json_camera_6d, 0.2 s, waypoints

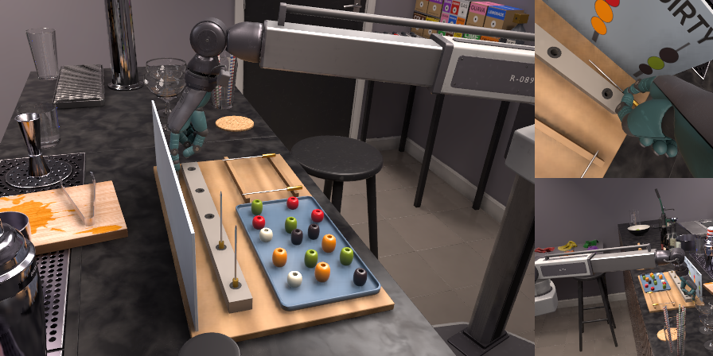R -133 -54 994, 35 76 54, -89 45 -7, 0, tips 33 78 94, 29 110 116, 5 29 74, -8 26 68, -19 28 64. Base. Camera 471, 4 -88 -47
{"arm": {"position": [-0.133, -0.054, 0.994], "rotation": [0.297, 0.457, -0.838, -0.888, 0.454, -0.067], "gripper": 0.000, "thumb": [0.033, 0.078, 0.094], "index": [0.029, 0.110, 0.116], "middle": [0.005, 0.029, 0.074], "ring": [-0.008, 0.026, 0.068], "little": [-0.019, 0.028, 0.064]}, "base": [0.000, 0.000, 0.000]}

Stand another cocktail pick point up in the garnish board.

{"arm": {"position": [-0.137, -0.065, 1.016], "rotation": [0.297, 0.460, -0.837, -0.888, 0.454, -0.066], "gripper": 0.000, "thumb": [0.032, 0.078, 0.094], "index": [0.029, 0.110, 0.116], "middle": [0.005, 0.029, 0.075], "ring": [-0.009, 0.026, 0.068], "little": [-0.018, 0.028, 0.064]}, "base": [0.000, 0.000, 0.000]}
